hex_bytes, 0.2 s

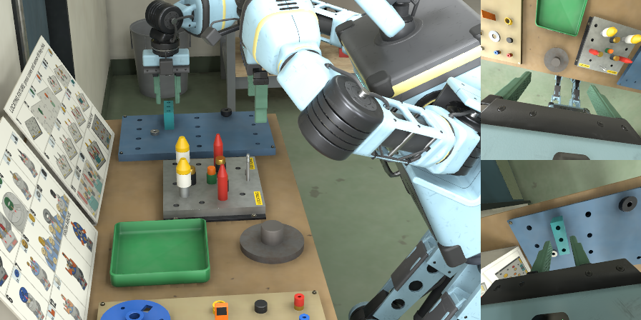R -183 785 1833, 0 100 -1, 100 0 9, 36. L 28 574 1320, 0 100 0, -9 0 100, 110. Base. Camera 855, 0 46 89, 100 0 0

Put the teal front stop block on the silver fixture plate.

80A80C8C2800800800ACE800800800800800800000800800800
